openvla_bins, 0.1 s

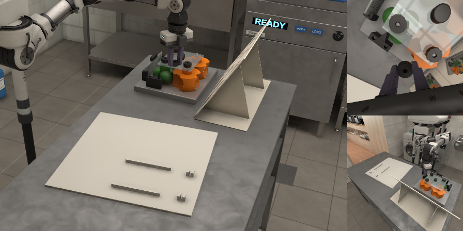R 5 -196 1751, -6 86 51, 86 -22 47, 27. Base. Camera 1760, 5 -85 -52

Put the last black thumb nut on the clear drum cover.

138 119 142 130 107 115 0 128 128 128
